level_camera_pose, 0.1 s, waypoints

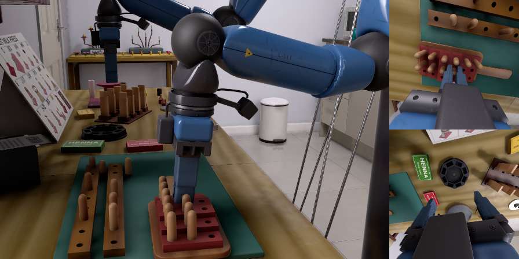R -218 150 1110, 0 100 0, -18 0 98, 94. L -17 255 585, -10 100 -2, -16 0 99, 11. Base. Camera 316, 0 26 97, 100 0 0
R445537527500600500482500598094 L496564396490600498484500599011 B500500500

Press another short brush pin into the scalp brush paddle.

L496566396492600499485500599000
